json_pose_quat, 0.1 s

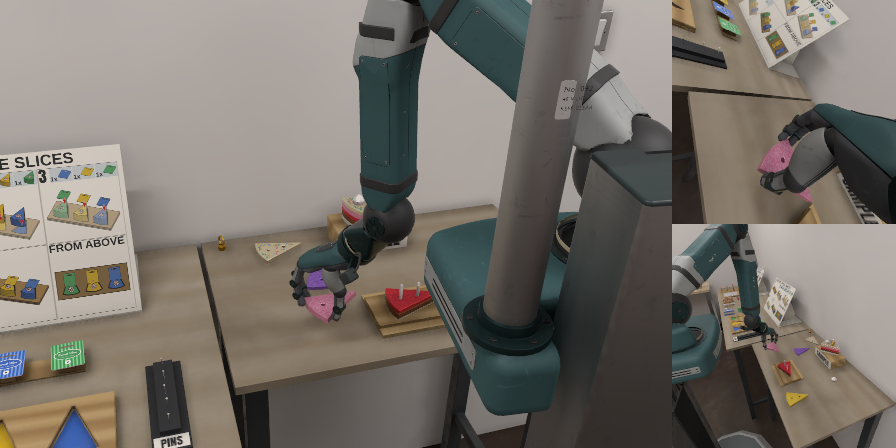R 354 297 71, 1 1 -100, 73 68 1, 54, tips 15 11 124, 22 78 125, 3 83 125. Base. Camera -562 445 785, 84 -16 -51, -17 -98 2
{"arm": {"position": [0.354, 0.297, 0.071], "rotation": [0.001, 0.399, 0.917, 0.005], "gripper": 0.054, "thumb": [0.015, 0.011, 0.124], "index": [0.022, 0.078, 0.125], "middle": [0.003, 0.083, 0.125]}, "base": [0.000, 0.000, 0.000]}

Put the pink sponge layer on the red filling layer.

{"arm": {"position": [0.368, 0.253, 0.092], "rotation": [0.001, 0.447, 0.895, 0.005], "gripper": 0.039, "thumb": [0.015, 0.019, 0.124], "index": [0.021, 0.074, 0.125], "middle": [0.004, 0.078, 0.124]}}
